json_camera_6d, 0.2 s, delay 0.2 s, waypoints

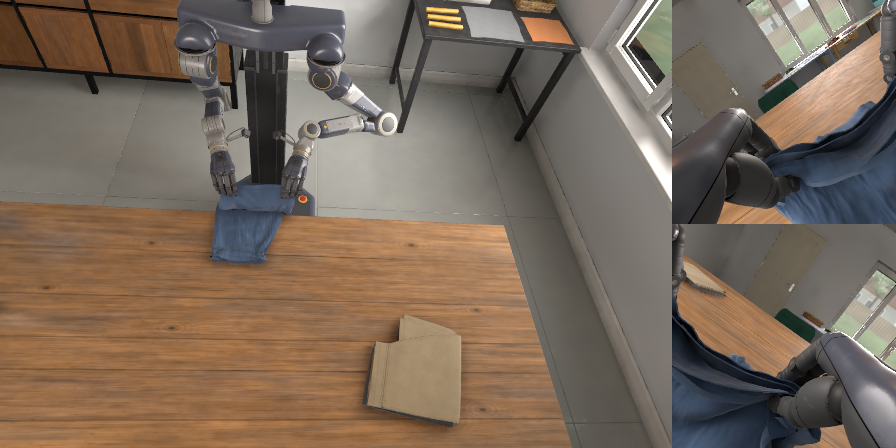R -347 -109 1461, 13 90 42, 26 37 -89, 0, tips 17 39 125, 21 55 127, 4 50 126, -12 44 121, -27 49 110. L -180 -102 1480, -29 88 38, 10 -36 93, 0, tips 14 -36 126, 17 -52 126, 4 -50 126, -12 -46 121, -28 -49 109. Base. Camera 2044, 12 -58 -81
{"right": {"position": [-0.347, -0.109, 1.461], "rotation": [0.958, -0.222, 0.184, 0.258, 0.374, -0.891], "gripper": 0.000, "thumb": [0.017, 0.039, 0.125], "index": [0.021, 0.055, 0.127], "middle": [0.004, 0.050, 0.126], "ring": [-0.012, 0.044, 0.121], "little": [-0.027, 0.049, 0.110]}, "left": {"position": [-0.180, -0.102, 1.480], "rotation": [-0.951, -0.307, -0.022, 0.096, -0.365, 0.926], "gripper": 0.000, "thumb": [0.014, -0.036, 0.126], "index": [0.017, -0.052, 0.126], "middle": [0.004, -0.050, 0.126], "ring": [-0.012, -0.046, 0.121], "little": [-0.028, -0.049, 0.109]}, "base": [0.000, 0.000, 0.000]}

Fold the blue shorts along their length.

{"right": {"position": [-0.347, -0.110, 1.461], "rotation": [0.958, -0.222, 0.184, 0.258, 0.374, -0.891], "gripper": 0.000, "thumb": [0.017, 0.064, 0.115], "index": [0.020, 0.039, 0.120], "middle": [0.005, 0.041, 0.122], "ring": [-0.012, 0.044, 0.121], "little": [-0.027, 0.049, 0.110]}, "left": {"position": [-0.179, -0.102, 1.480], "rotation": [-0.951, -0.309, -0.022, 0.095, -0.359, 0.929], "gripper": 0.000, "thumb": [0.017, -0.063, 0.115], "index": [0.019, -0.036, 0.119], "middle": [0.004, -0.042, 0.122], "ring": [-0.012, -0.045, 0.120], "little": [-0.028, -0.049, 0.109]}, "base": [0.006, 0.000, 0.000]}
